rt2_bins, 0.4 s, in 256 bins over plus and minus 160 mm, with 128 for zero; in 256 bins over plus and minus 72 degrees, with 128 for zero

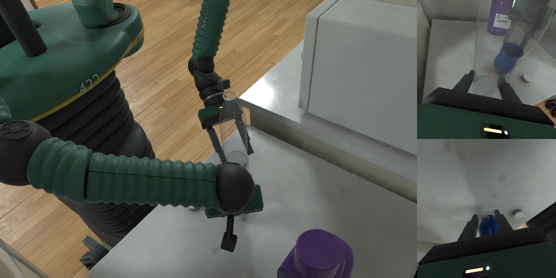R 544 27 46, -26 31 -91, -76 -65 0, 45. L 464 166 55, 66 -44 -61, -55 -84 0, 64. Camera 799 -276 695, -49 51 -71, 80 58 -14

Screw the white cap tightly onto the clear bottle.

0 128 128 128 128 128 128 152 128 128 128 128 128 128 130
